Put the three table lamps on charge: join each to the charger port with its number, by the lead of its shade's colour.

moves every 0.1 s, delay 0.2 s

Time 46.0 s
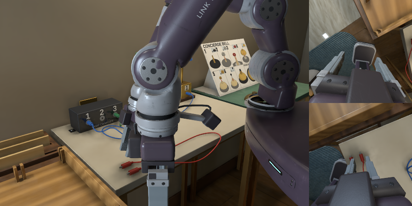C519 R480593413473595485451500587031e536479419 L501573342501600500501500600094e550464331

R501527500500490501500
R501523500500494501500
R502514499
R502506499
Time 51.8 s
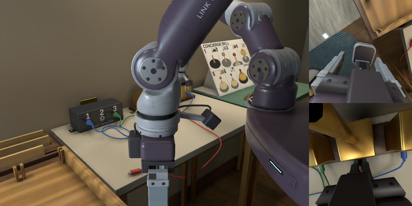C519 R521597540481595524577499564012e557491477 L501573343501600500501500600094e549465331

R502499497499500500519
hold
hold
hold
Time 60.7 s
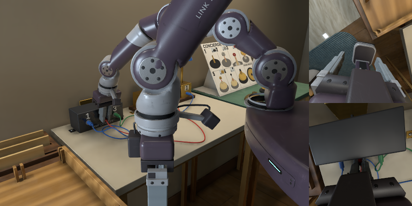C519 R451596481481595524576499564012e519501444 L501573343501600500501500600094e550465331

R502499497500500500520
hold
R503499497
hold
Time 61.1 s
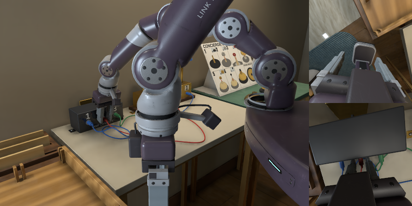C519 R451596481481595524576500564032e519501443 L501573343501600500500500600094e550465331

R504499498
R509493493
R514485486499500499500
R520477478498500498500
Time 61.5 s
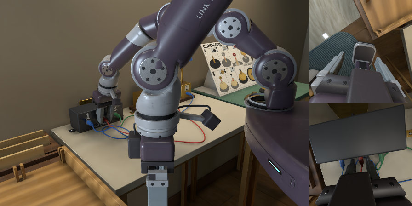C519 R451596480481595523576500564032e520500443 L501573342501600500501500600094e550465331

R524472472497500497500
R528467467496500496500
R530464465495500496500
R530466465494500495500
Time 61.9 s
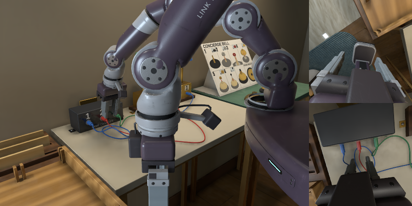C519 R459586471483596520576500565032e525490439 L501573343501600500501500600094e550465331

R528469468494500495500
R522476475495500495500
R516483482
R509491489498500498500
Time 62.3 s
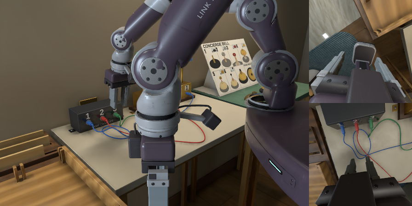C519 R470572458488598513576501565032e535477433 L501573342501600500501500600094e550465331

hold
hold
hold
hold
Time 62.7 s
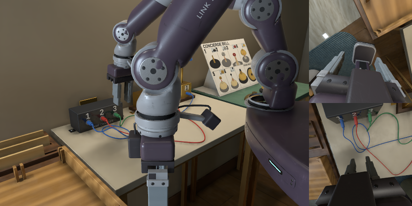C519 R472569455490599511576501565032e539473431 L501573342501600500501500600094e550465331

hold
hold
hold
hold
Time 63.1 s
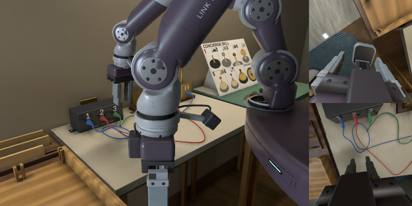C519 R473569455490599511576501565032e539473431 L501573342501600500501500600094e550465331

hold
hold
hold
hold
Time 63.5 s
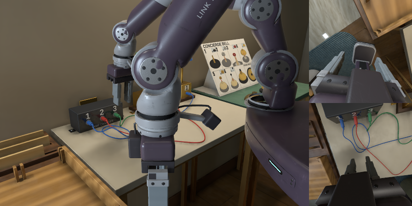C519 R472569455490599511576501565032e539473431 L501573342501600500501500600094e550465331

done
